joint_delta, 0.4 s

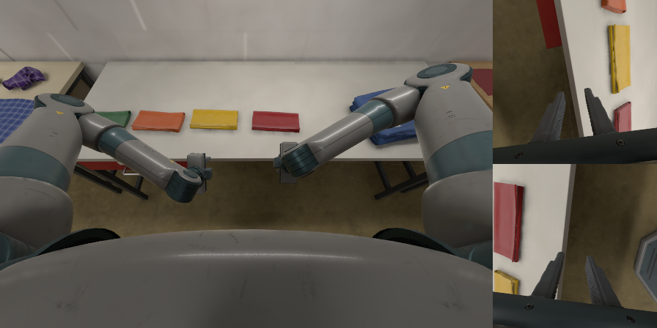R joints 80 30 -121 140 33 -87 32, 442 -135 932, 43 -1 -90, -90 2 -43, 39. L joints 72 33 -125 143 9 -99 30, 444 157 929, 64 -1 -77, 77 -2 64, 35. Torso joints 840. Base. Head 0 62. Camera 120 0 1546, 47 0 -88, 0 -100 0

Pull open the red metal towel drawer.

R500500500500500499500500 L463571486481422549468500 B500500500
